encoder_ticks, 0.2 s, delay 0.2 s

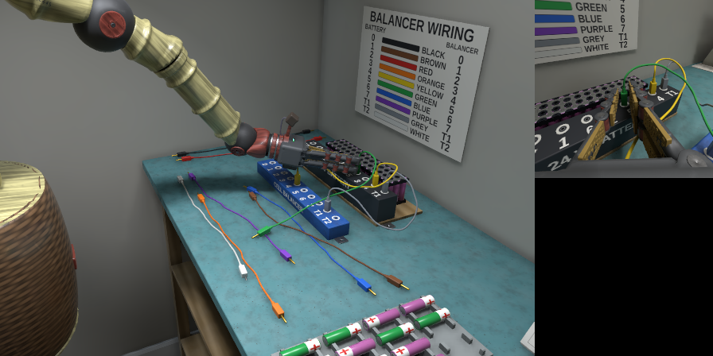R joints -9 30 78 34 -128 52 -30, 861 -46 100, 85 -50 -19, -50 -86 2, 19. Torso joints 299. Base. Camera 239 -877 576, 38 80 -45, 90 -43 0
1949,2385,2940,2435,589,2639,1704,19,299,0,0,2048

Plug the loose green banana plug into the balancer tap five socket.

1899,2251,2956,2537,715,2672,1647,40,299,0,0,2048
